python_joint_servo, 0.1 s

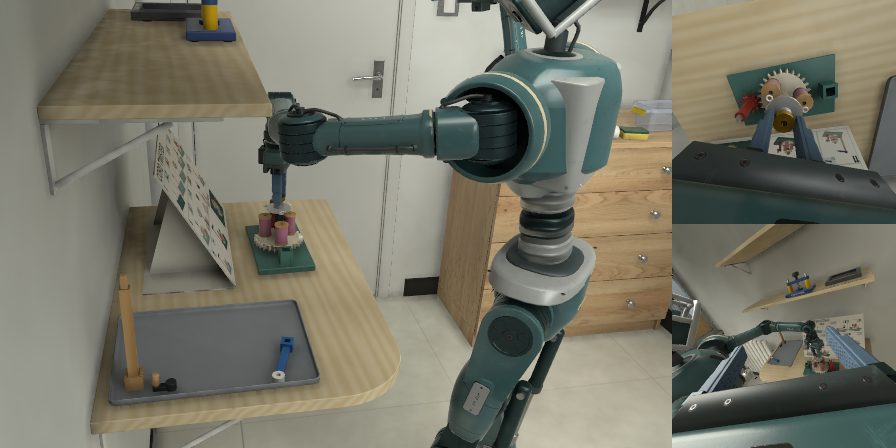R joints 47 48 21 110 -55 88 -7, 355 -271 572, 27 96 -7, 95 -28 -12, 110. L joints 81 26 -88 73 -97 85 -108, 551 138 144, 0 -1 -100, -42 91 0, 28. Torso joints 499. Base. Camera -305 1224 729, 49 -76 -43, -83 -56 4
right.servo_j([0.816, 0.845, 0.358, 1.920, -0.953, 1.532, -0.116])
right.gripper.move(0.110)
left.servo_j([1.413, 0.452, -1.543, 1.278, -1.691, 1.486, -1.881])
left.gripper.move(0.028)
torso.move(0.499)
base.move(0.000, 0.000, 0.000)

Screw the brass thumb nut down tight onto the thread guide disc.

right.servo_j([0.817, 0.846, 0.357, 1.921, -0.953, 1.531, -0.116])
left.servo_j([1.422, 0.457, -1.561, 1.286, -1.686, 1.474, -2.375])
left.gripper.move(0.000)
